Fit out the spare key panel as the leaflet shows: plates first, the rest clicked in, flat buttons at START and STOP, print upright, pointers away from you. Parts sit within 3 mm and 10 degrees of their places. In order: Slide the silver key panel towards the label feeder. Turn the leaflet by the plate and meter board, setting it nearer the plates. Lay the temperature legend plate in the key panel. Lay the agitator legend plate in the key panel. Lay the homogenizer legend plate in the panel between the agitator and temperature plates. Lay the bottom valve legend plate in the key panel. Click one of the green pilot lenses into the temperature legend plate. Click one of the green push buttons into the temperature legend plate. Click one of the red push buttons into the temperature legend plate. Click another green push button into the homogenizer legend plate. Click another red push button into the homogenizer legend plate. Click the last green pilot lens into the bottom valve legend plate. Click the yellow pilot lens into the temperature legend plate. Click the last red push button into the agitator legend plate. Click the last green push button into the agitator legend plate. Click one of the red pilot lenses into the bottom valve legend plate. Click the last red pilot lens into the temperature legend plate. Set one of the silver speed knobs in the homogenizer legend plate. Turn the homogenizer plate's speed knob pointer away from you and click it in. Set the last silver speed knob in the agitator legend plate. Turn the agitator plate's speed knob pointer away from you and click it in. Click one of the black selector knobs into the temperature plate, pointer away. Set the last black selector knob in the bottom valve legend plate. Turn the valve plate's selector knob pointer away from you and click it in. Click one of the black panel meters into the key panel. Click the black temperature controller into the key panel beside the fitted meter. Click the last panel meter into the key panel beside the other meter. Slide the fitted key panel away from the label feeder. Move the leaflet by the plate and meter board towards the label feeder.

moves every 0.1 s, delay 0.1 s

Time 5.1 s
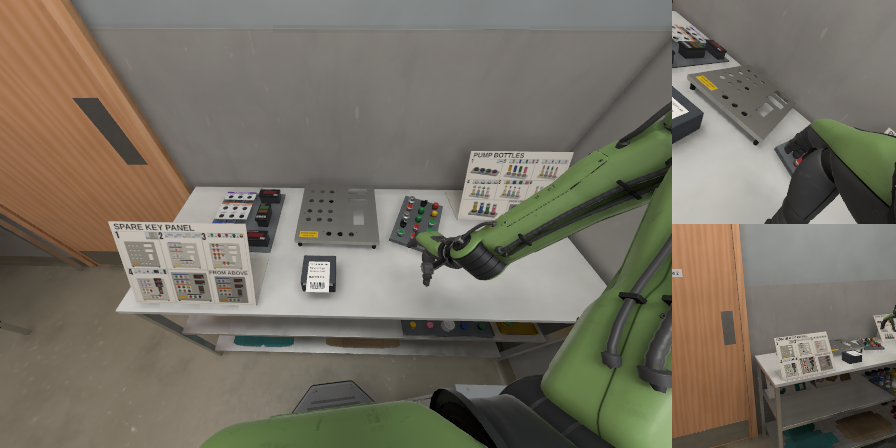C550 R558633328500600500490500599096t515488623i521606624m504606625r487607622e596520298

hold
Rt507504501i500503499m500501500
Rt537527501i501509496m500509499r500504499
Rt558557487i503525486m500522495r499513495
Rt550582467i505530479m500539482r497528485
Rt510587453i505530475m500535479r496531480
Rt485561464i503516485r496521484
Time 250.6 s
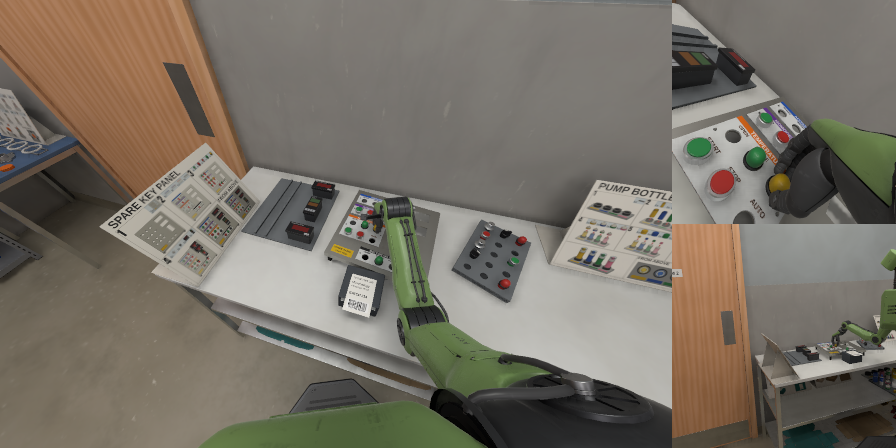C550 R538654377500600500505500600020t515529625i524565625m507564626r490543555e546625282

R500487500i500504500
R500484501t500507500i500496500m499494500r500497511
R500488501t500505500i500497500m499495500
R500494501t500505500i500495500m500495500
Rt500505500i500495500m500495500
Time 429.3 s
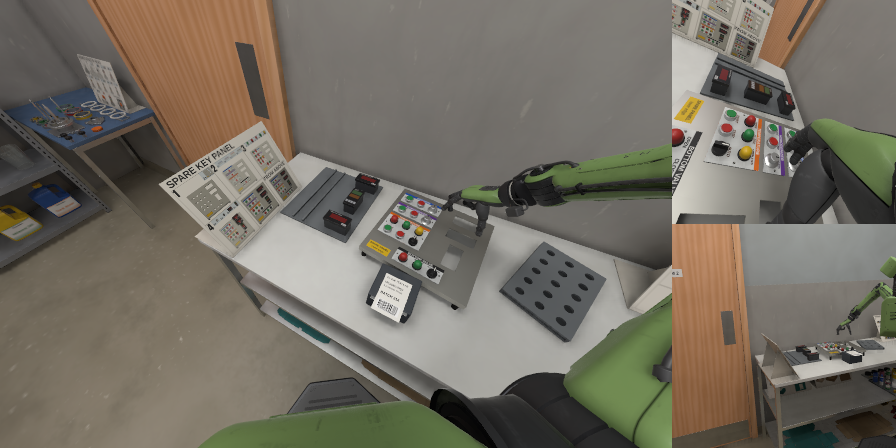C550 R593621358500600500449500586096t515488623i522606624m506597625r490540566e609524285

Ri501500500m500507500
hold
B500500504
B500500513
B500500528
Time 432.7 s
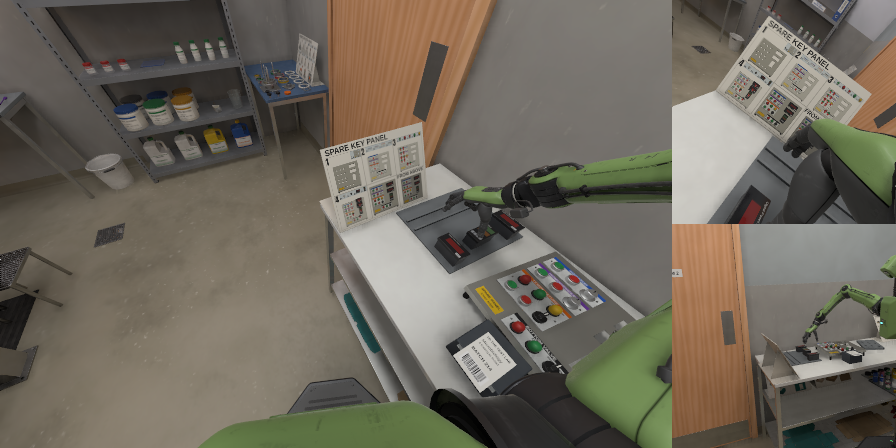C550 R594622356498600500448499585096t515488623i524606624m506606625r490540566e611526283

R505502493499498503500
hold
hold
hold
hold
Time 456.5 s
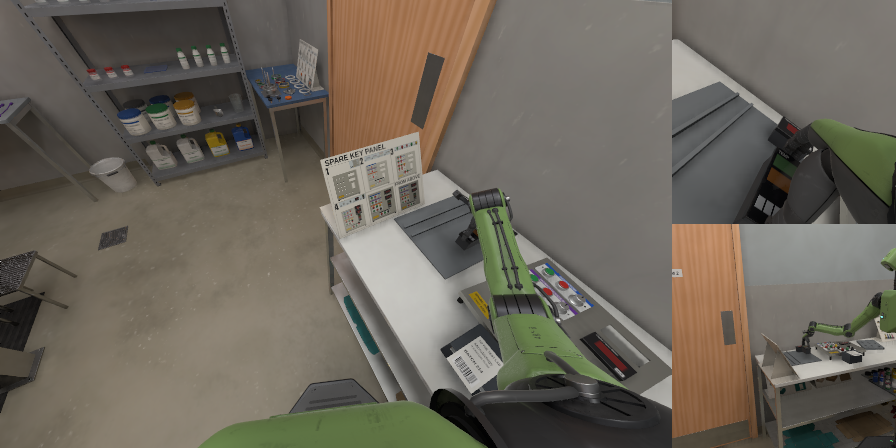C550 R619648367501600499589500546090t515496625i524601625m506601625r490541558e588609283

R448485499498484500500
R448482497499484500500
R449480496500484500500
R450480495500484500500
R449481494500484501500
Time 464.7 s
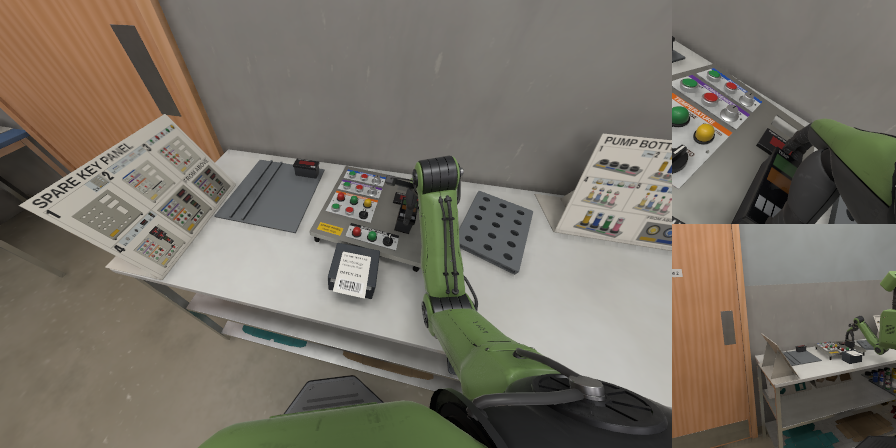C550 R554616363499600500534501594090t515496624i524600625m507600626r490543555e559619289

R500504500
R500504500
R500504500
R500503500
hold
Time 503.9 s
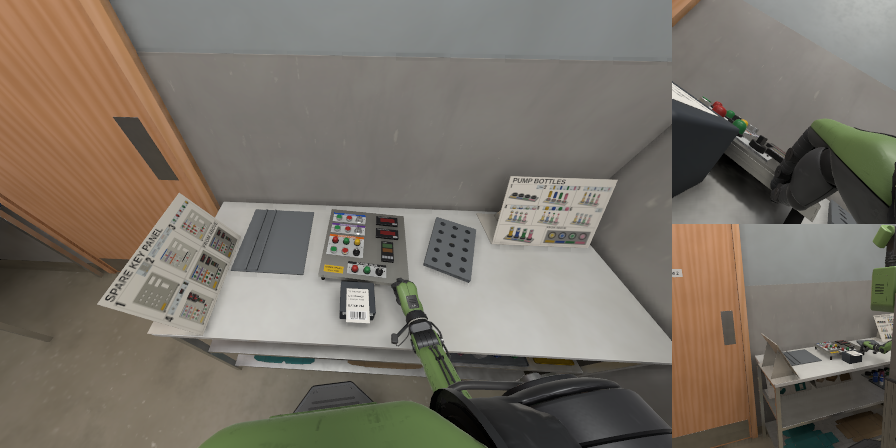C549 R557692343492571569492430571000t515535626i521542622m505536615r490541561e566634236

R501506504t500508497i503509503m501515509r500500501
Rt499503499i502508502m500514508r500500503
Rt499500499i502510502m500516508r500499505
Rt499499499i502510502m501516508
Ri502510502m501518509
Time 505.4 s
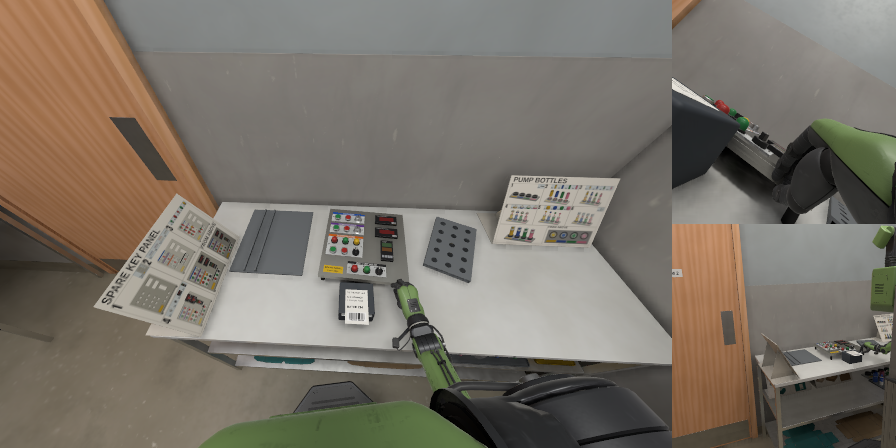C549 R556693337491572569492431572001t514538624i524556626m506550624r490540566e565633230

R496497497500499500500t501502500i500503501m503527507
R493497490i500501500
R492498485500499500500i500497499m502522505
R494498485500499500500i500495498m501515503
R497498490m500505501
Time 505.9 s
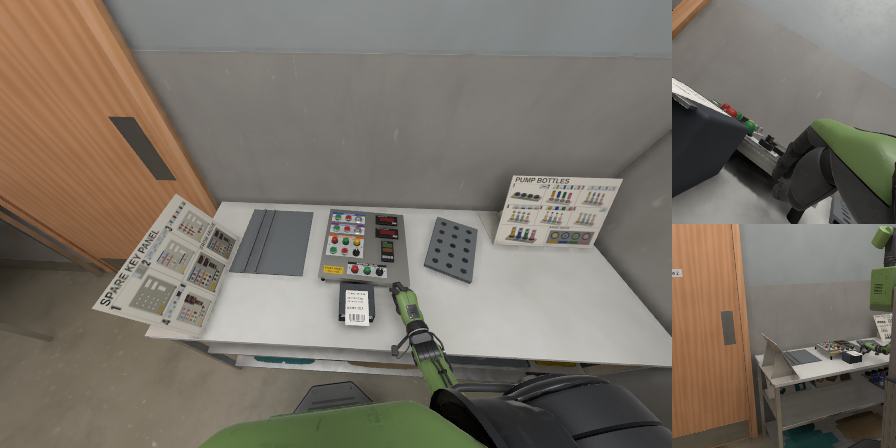C550 R553693330490572568490431572012t515540624i524557626m509576632r490540566e564632222

Rm498487497
R501500499m498480495
Rm498482494
R500500501
R501500503
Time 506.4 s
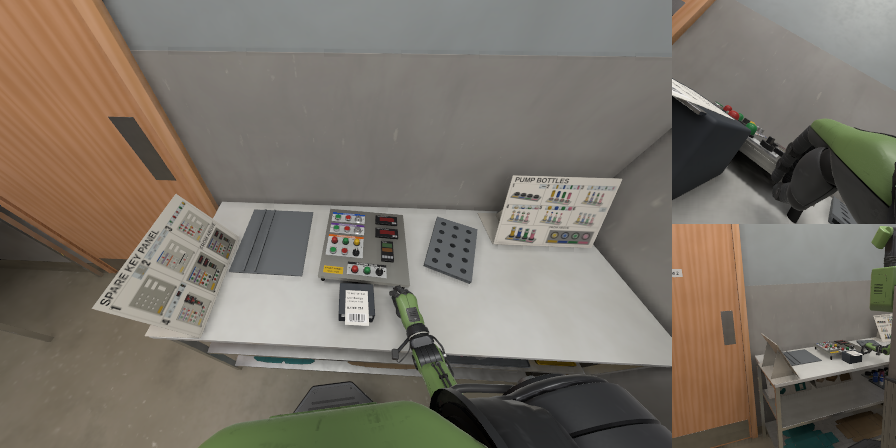C550 R553693329490572568490431572001t515540624i524554625m506557626r490540566e564632221

R501499505
R502499507m500499500
R502500507
R502500507
R502500506500501500500
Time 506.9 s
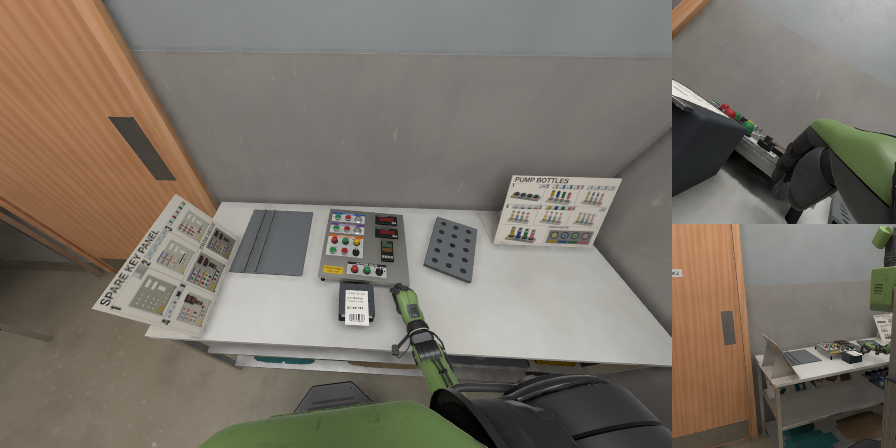C550 R554693332490572568491431572000t515540624i524554625m506554625r490540566e564632223

R502500507
R501500506
hold
hold
hold
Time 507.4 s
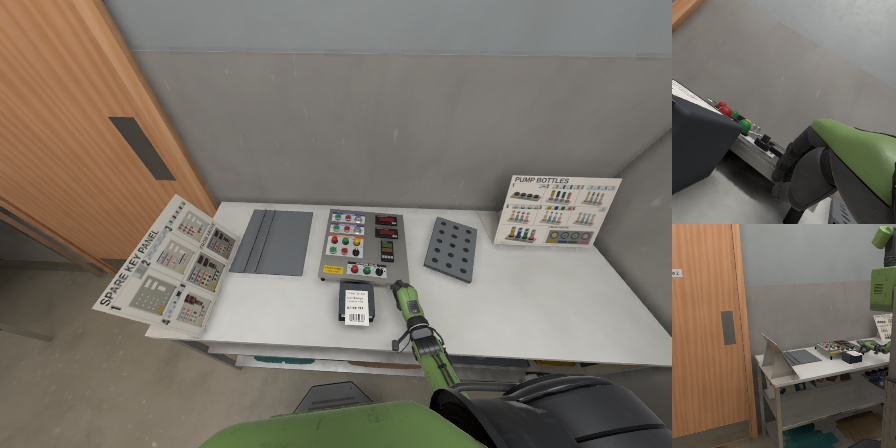C550 R555693335491572568491431572000t515540624i524554625m506554625r490540566e565633226

R500500500
R501501503
R501501505
R501500506
R501501506
R502501506500500500500m500504502
R502501507m501506503
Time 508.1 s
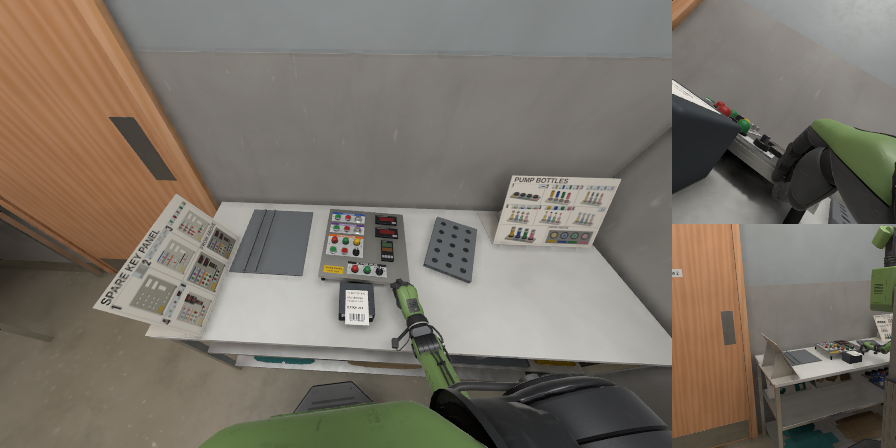C550 R555693337491572569491430571000t515540624i524554625m506550623r490540566e565633229

R502501507
R502502507m501508504
R502502507m501510505
R501502507499500500500m500511505
R501502507m500512505
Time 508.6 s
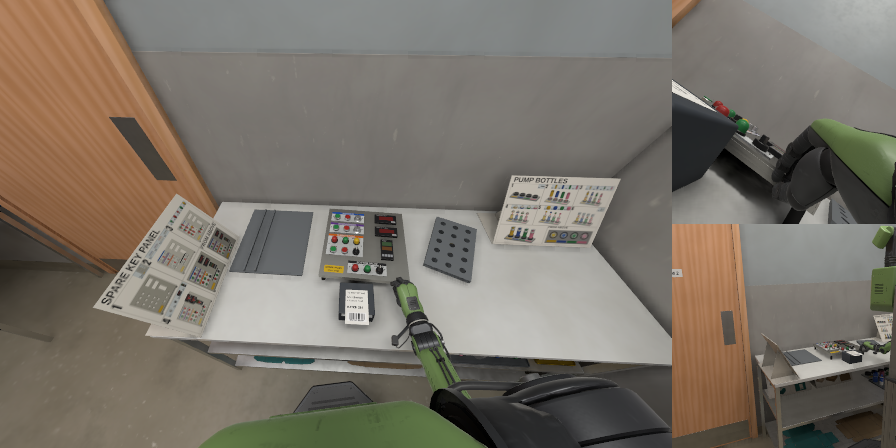C549 R556693339491571570492430571000t515539624i524554625m506549623r490540566e564633231

R502501507499500500500m500513506
R502501507m501514506
R502501508m501515507
R502501508m501516507
R501501508499500500500m501517507
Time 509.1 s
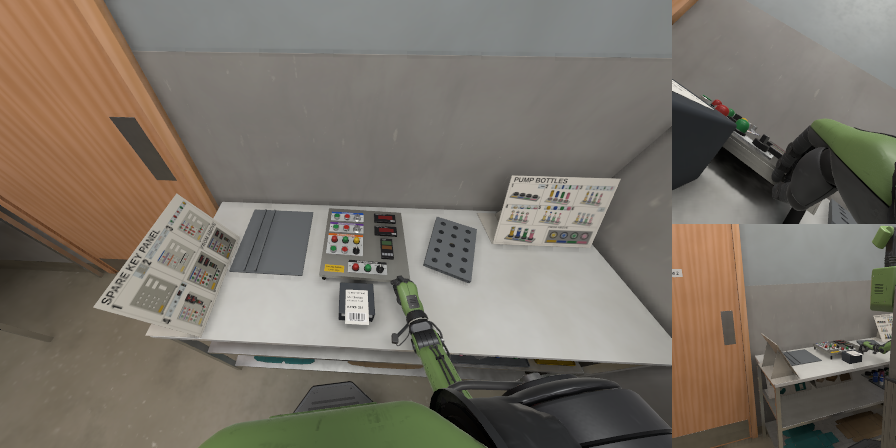C549 R556693341492571570492430571000t515539624i524554625m506550623r490540566e564634233

R501501508m501517507
R501501508m502518507
R501501508499501500500m502519508
R501501508m502520508
R501501508m502520508
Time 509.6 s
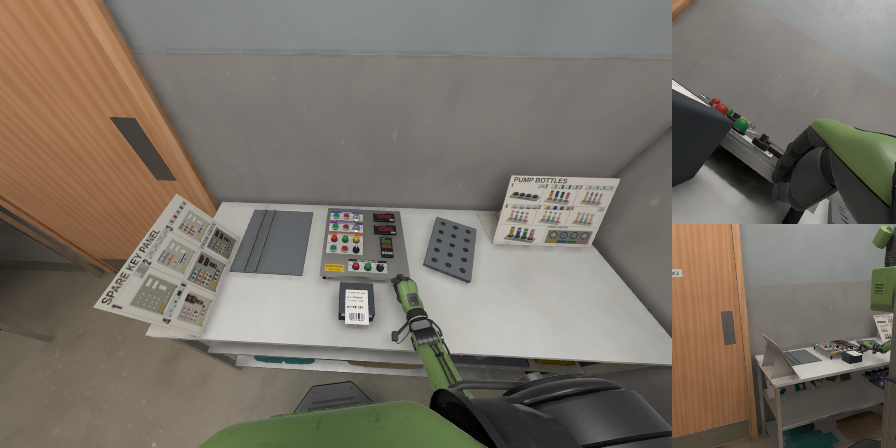C549 R557693342492571570492430571000t515539624i524554625m506551624r490540566e564634234

R500500509m502520507
R500500509m501521507
R500500509
R500500509m501522507
R500500509
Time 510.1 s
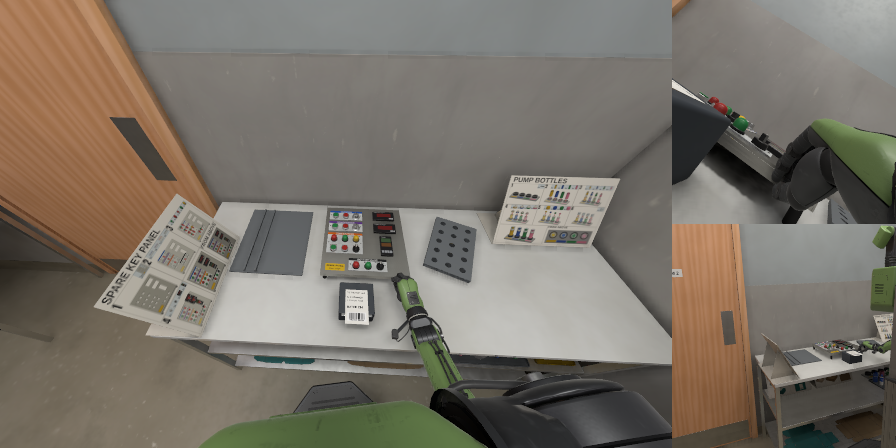C549 R557693344493571570492430571000t515539624i524554625m506552625r490540566e564634236

R500500509m502523507
R500500510
R500500510
R500500510m502523507
R500500510
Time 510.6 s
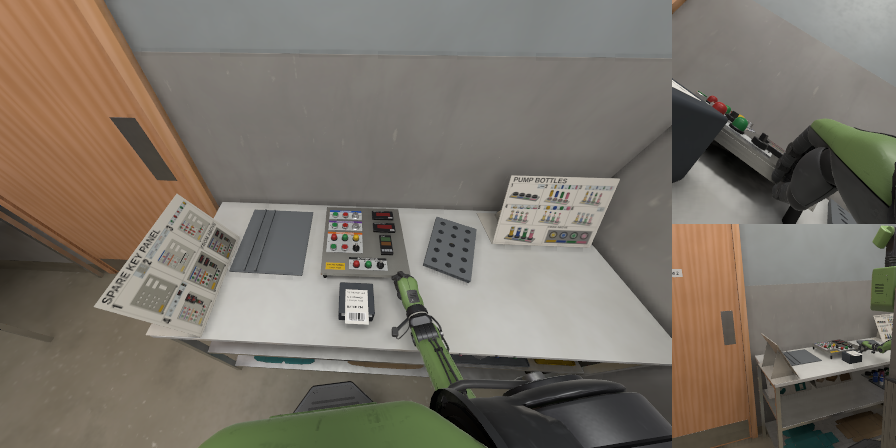C549 R558693345493571570492430571000t515539624i524554625m506552625r490540566e564634237

R500500510499501500500m502524506
R499500510
R499500510m502525507
R499499510
R499499509
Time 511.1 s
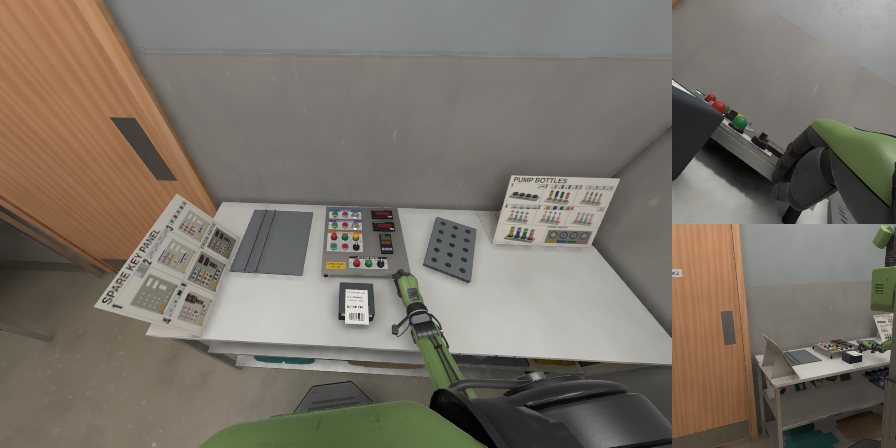C549 R558693347493571570493430571000t515539624i524554625m506553624r490540566e564634239

R499499510m501525508
Rm501525508
Rm501526508
R498499508
hold
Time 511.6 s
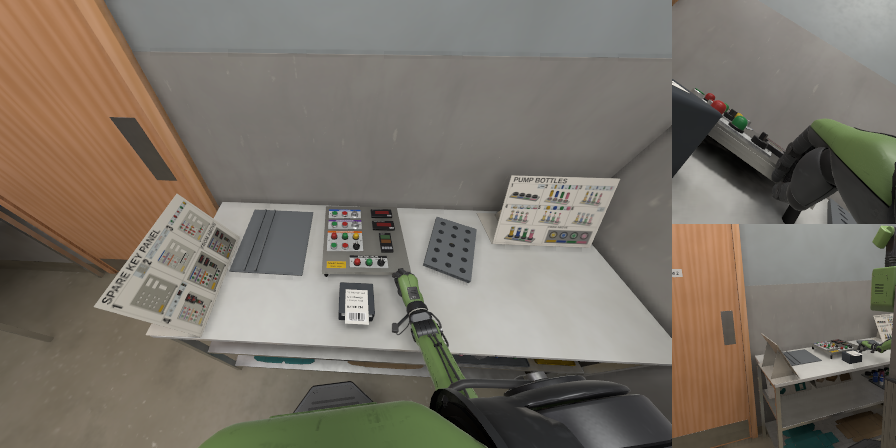C549 R559693348494572570493430571000t515539624i524554625m506554626r490540566e564634240

Rm502524506
hold
R497498502m503521505
R497498495
R496496489500499500500m502517504
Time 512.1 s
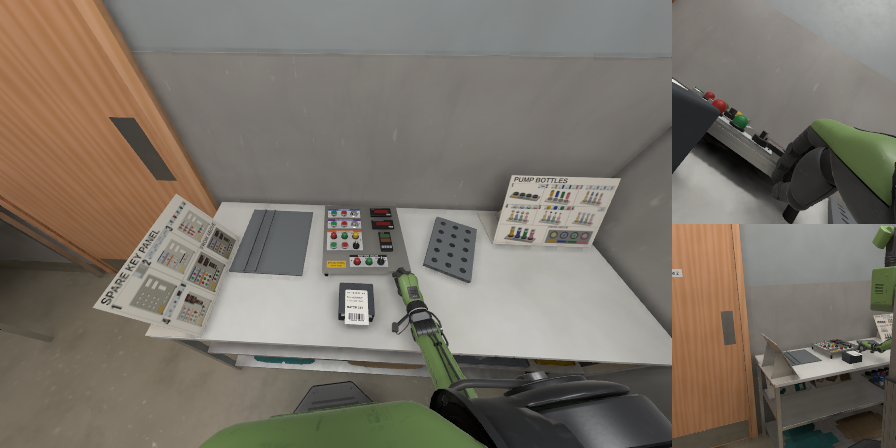C550 R558694347493572569493431572003t515540624i524554625m507561628r490540566e564634238

R495492486500498500500m502511503
R496488486499498500500m501504501
R498486490496499500500m499489497
R500483494495500499500m498483495
R499482496494500499500m498484495
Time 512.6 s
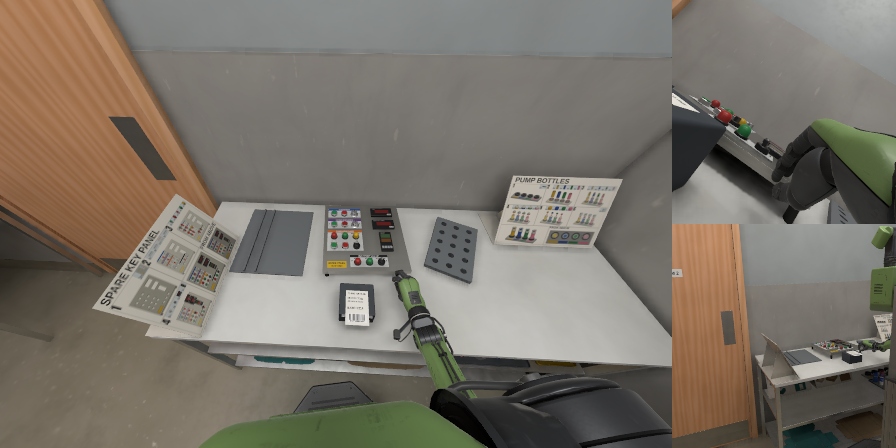C550 R557690341492574567492432573008t515540624i524554625m508571630r490540566e566633230

R498481497493500499500
R498478500492501499500
R499476501491502499500
R499475499491503500500
R499477499492503499500
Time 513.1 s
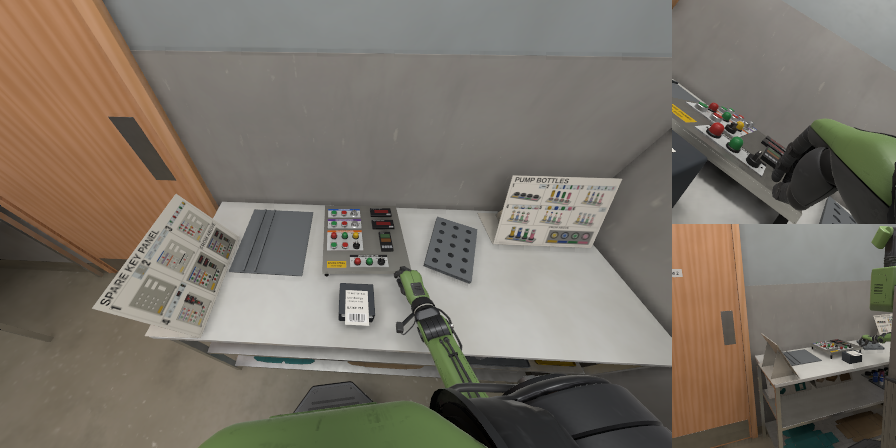C550 R557678340495583555492445583000t515540624i524554625m507555626r490540566e573630224

R500481500493503499500
R500484501494503500500
R499485501494503500500
R499488500495502499500
R500494500
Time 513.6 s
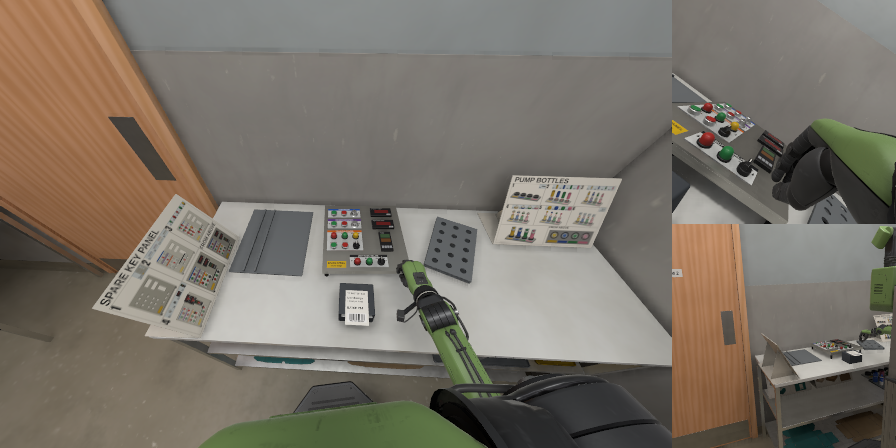C550 R556669339498589545496455589000t515540624i524554625m506555626r490540566e575629224

hold
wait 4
R499500500
hold
R499500501
hold
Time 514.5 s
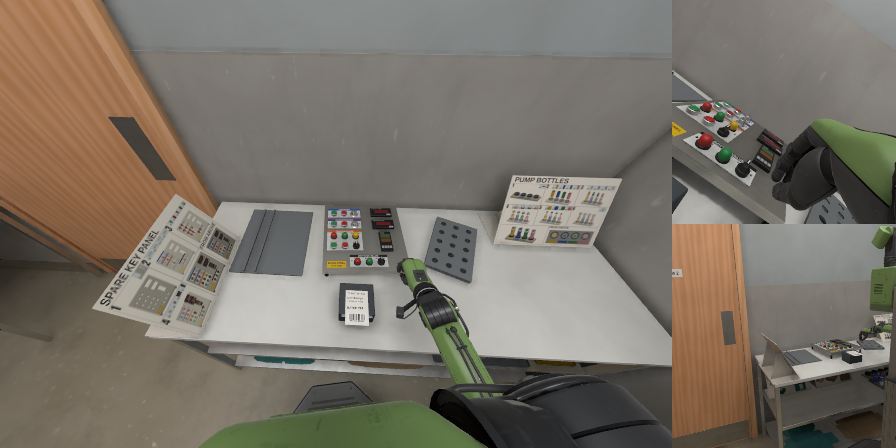C550 R556668339499590544496456590000t515540624i524554625m506555626r490540566e575629225

hold
R496496503498500497500t500495500i500505500m500505499
R492491507496499493500t500486500i500513500m500513499
R486488514495497489500t500479500i500521500m500521500
R482488520493495486500t500477500i500522500m500522500
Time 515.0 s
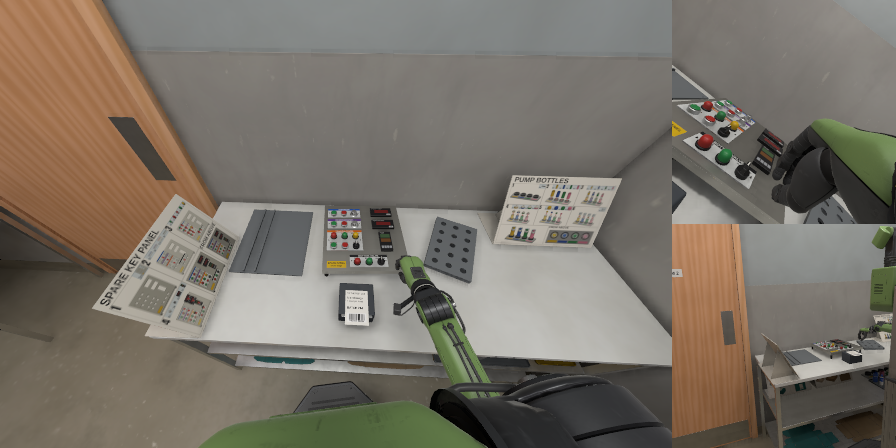C550 R554666341504591541493460591017t515531624i524563625m507563625r490540566e570632229

R479486525492493485500m500515500
R478484526491492486500m500507500
R477482525491490487500
R477481523492489488500i500501500
R477480521492487489500
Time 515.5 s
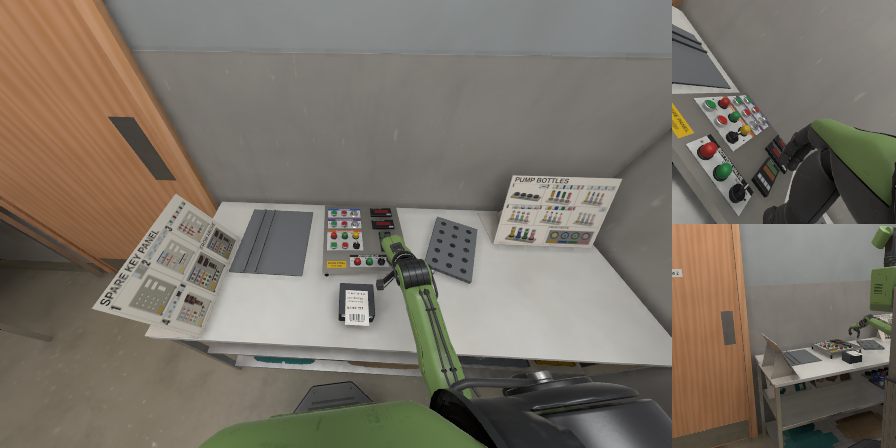C550 R545659352521593530474476593054t515512624i524581625m507582625r490540566e556635245

R478480520492486489500
R478481518492486490500
R479482516493486491500
R479482514493485491500
R480482512493484492500
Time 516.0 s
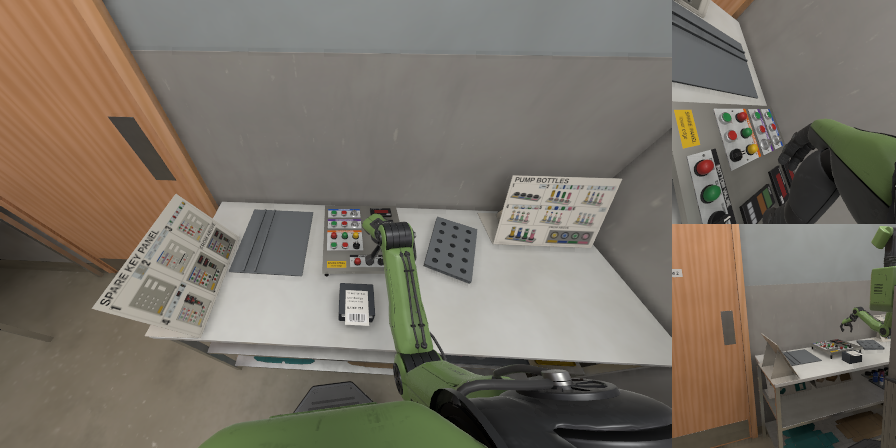C550 R535648362532592523448496586055t515512624i524582625m507582625r490540566e542632265

R480482511494484492500
R481483510494484492500
R482483509495484492500
R483484508495484493500
R484485507495484493500
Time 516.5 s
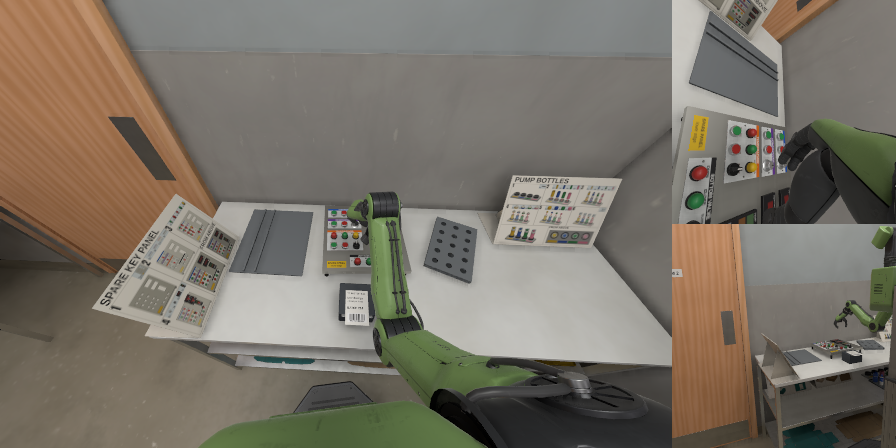C550 R524638368540588524425516564055t515512624i524582625m507582625r490540566e531624282

R485484507495483493500
R485484507496483493500
R486485507496483493500
R486486506496483493500
R487485505496483494500
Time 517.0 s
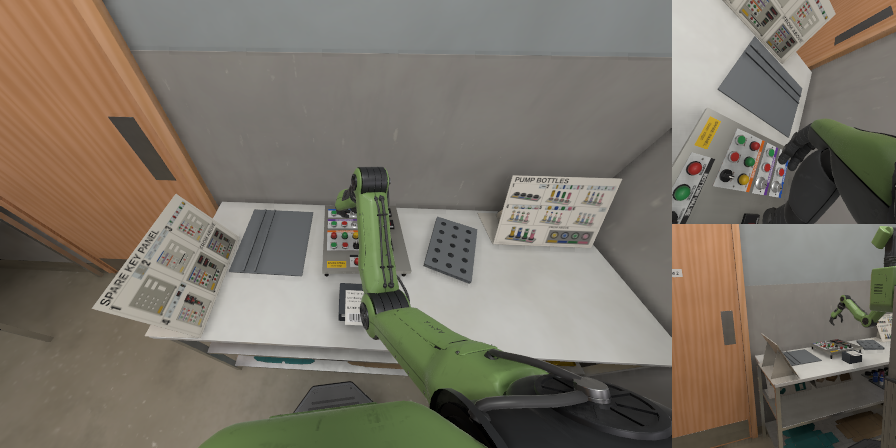C550 R517631372543585530413530539055t515512624i524582625m507582625r490540566e526617290

R488485505496483494500
R489485505497483494500
R490486506497483494500
R491486506497483494500
R492486506498484494500
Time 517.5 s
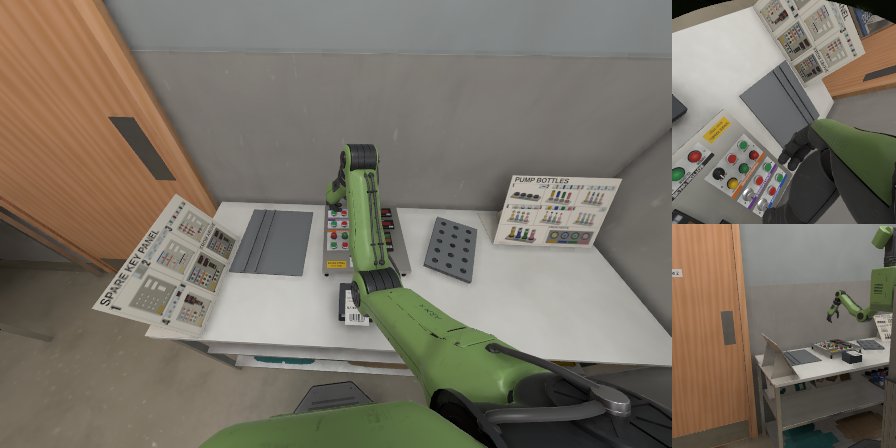C550 R511622376542582538410544506055t515512624i524582625m507582625r490540566e521607300

R494487505499485495500
R495489504499487496500
R497491504499490496500
R498495503499495498500
hold
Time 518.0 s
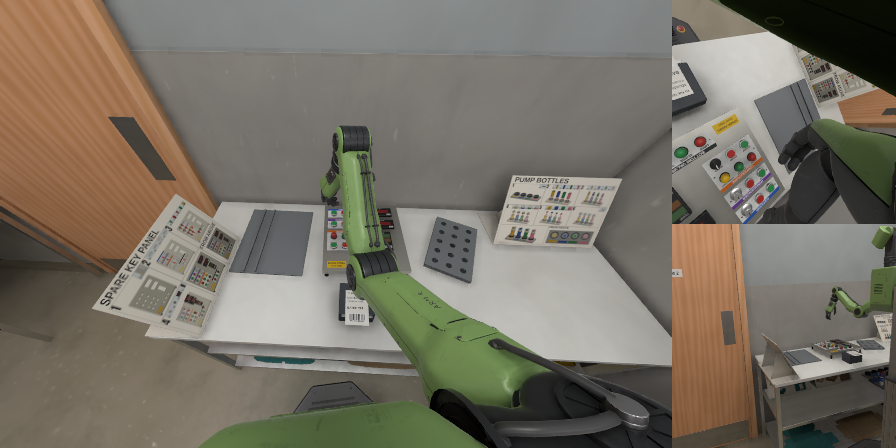C550 R508617378539580546415551485055t515512624i524582625m507582625r490540566e520602304

R500500500500500500500
hold
hold
B499500503
B499500510
B499500518
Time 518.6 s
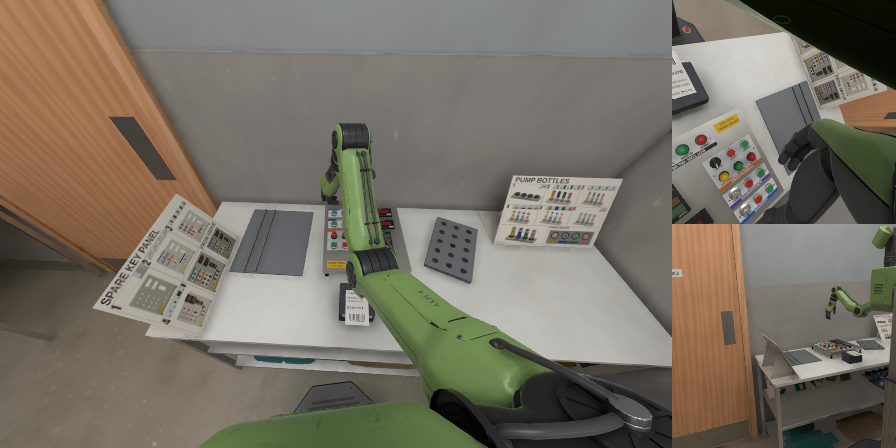C550 R508616379539580546416551484055t515512624i524582625m507582625r490540566e519601304

B498500525
R498500500 B498500531
B497500537
B497500544
B497500550
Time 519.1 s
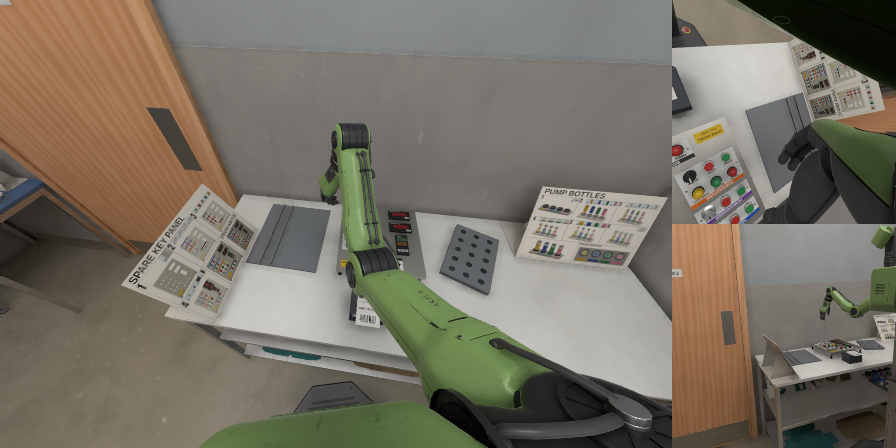C550 R508616378539580546415551484055t515512624i524582625m507582625r490540566e521601304

R499500500 B497500556
R499500500500499500500 B496500561
R499500500 B495500566
B495500570
B495500574
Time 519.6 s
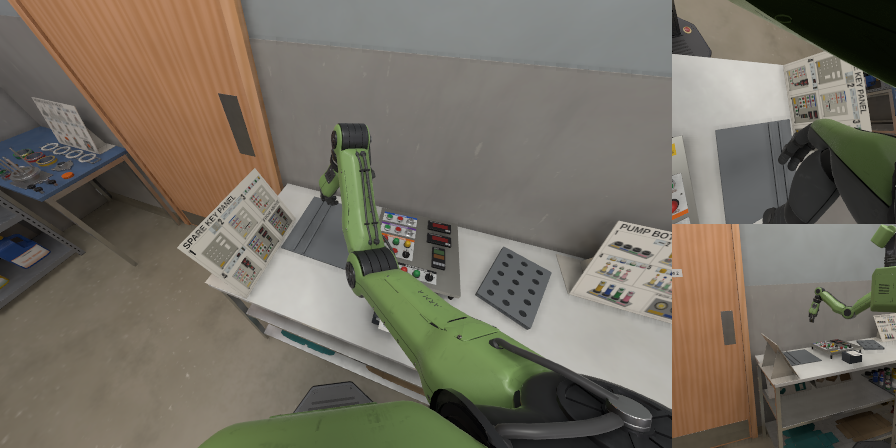C550 R508616378539580546416551483055t515512624i524582625m507582625r490540566e519601304

B495500578
R499500500 B494500581
B494500583
B494500586
B494500587
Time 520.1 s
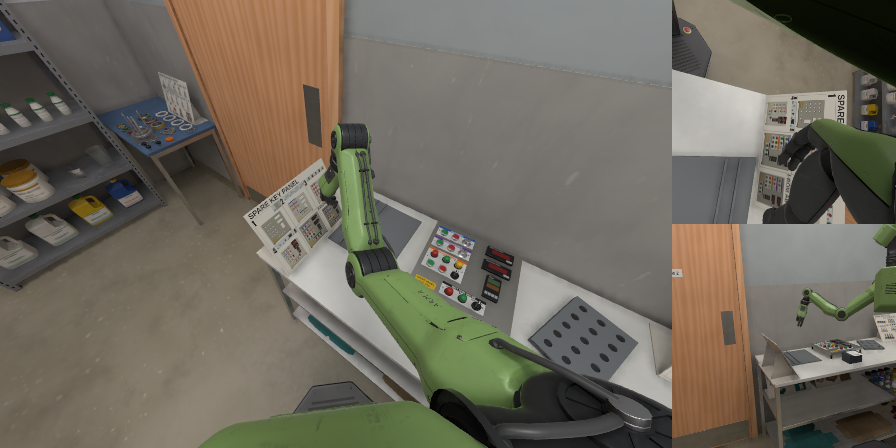C550 R507616378539580546416551483055t515512624i524582625m507582625r490540566e522601304

B494499588
B494499588
B494499587
B494499586
B495499584
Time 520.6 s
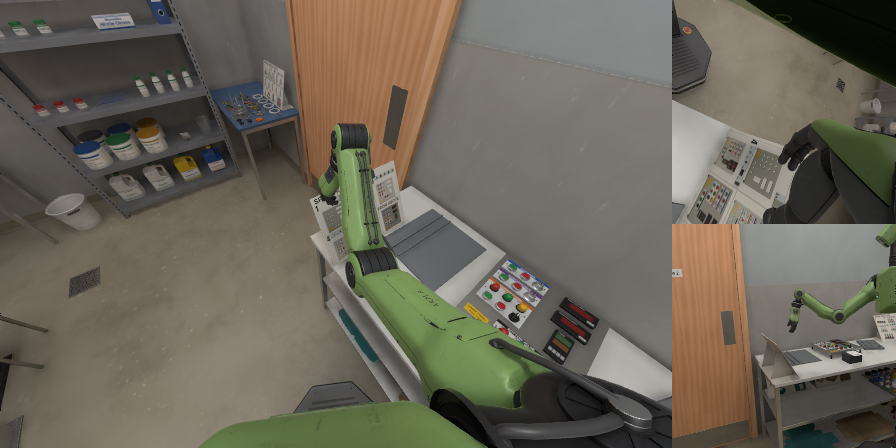C550 R507616378539580546416551483055t515512624i524582625m507582625r490540566e522601304

B495499582
B495499579
B495499576
B495499572
B495500567
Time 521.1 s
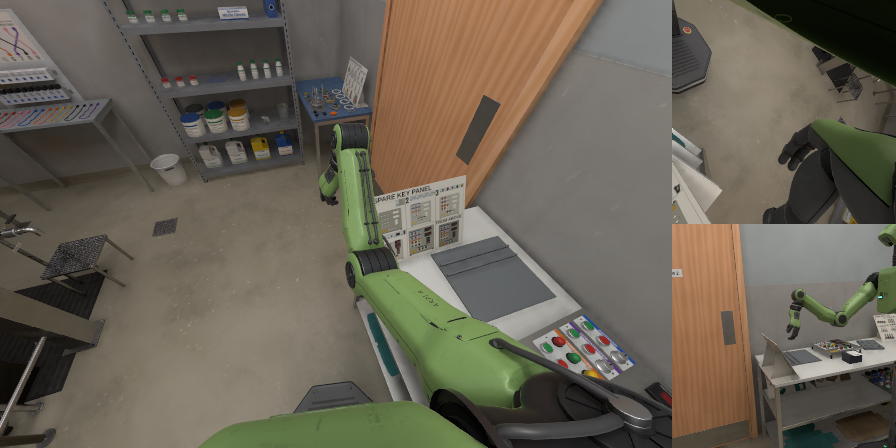C550 R507616378539580546416551483055t515512624i524582625m507582625r490540566e519601304

B495500562
R501500500 B496500557
R501500500 B497500552
B497500546
B497500540
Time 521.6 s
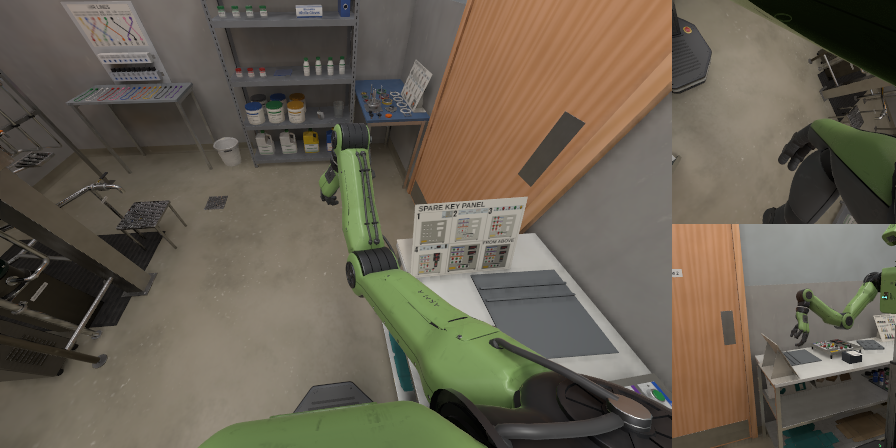C550 R508616379539580546416551483055t515512624i524582625m507582625r490540566e521601304

B498500533
B499500526
R501500500 B499500520
B499500513
R501500500500501500500
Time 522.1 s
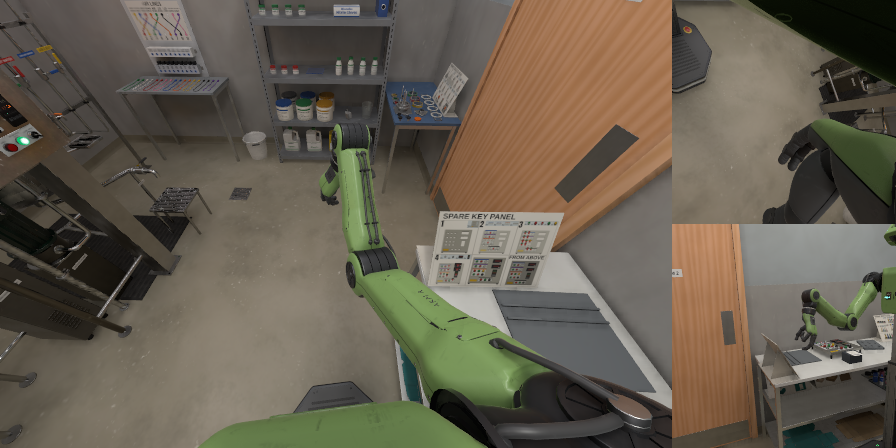C550 R508616379539579546416551483055t515512624i524582625m507582625r490540566e520601304

hold
hold
hold
hold
hold
B501500500
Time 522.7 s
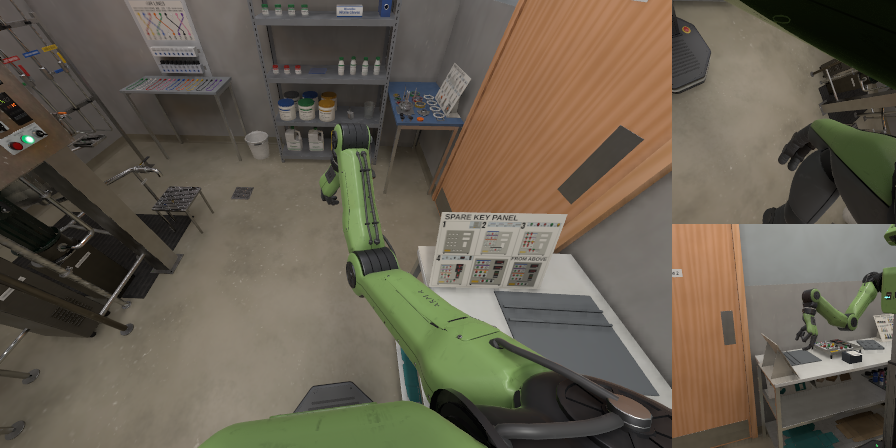C550 R508616379539580546415551484055t515512624i524582625m507582625r490540566e519601304

B505500500
B510500500
B516500500
B523500500
B529500499
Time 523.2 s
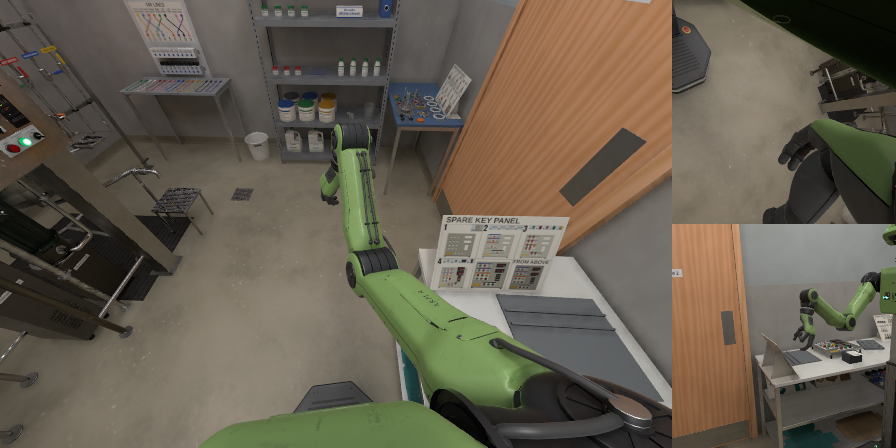C550 R508616379539580546415551484055t515512624i524582625m507582625r490540566e519601304

R500501502 B534500499
B539500499
B544500499
B548500499
B553500499
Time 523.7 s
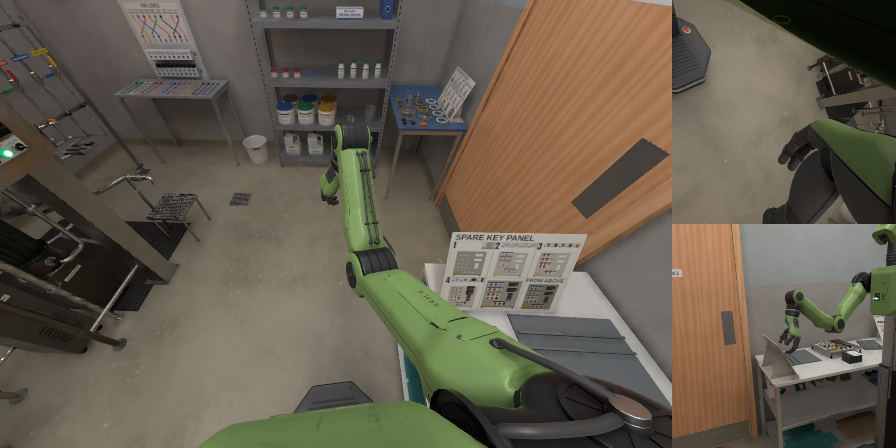C550 R508616379539580546415551484055t515512624i524582625m507582625r490540566e520601302

B557500498
B561500498
B565500498
B568500498
B570500498
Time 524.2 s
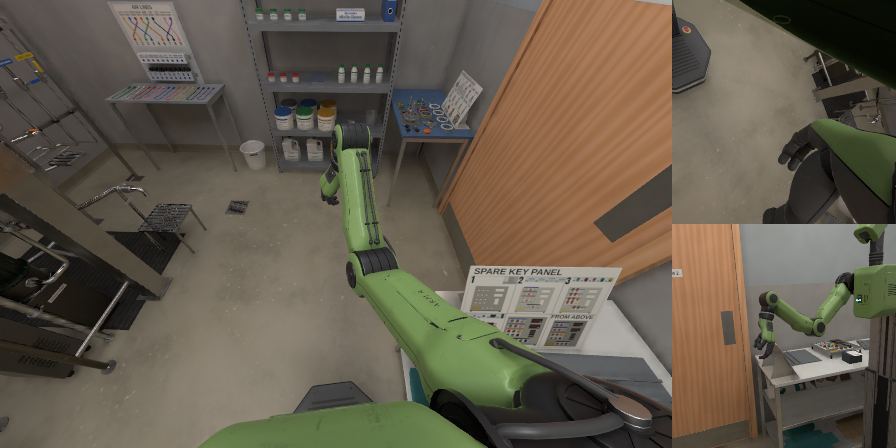C550 R508616379539580546415551484055t515512624i524582625m507582625r490540566e520601301

B572500498
B574500498
B575500497
B576500497
B577500498
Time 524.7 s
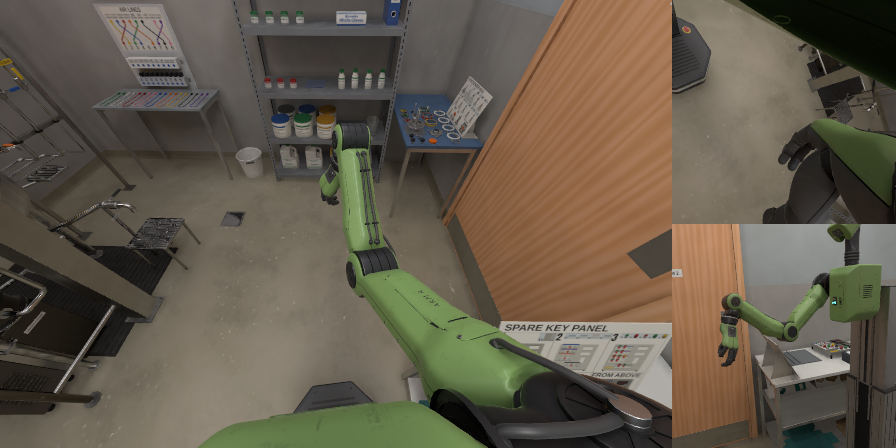C550 R508616379539580546416551484055t515512624i524582625m507582625r490540566e520601304

B576500498
B575500498
B574500498
B573500498
B570500498
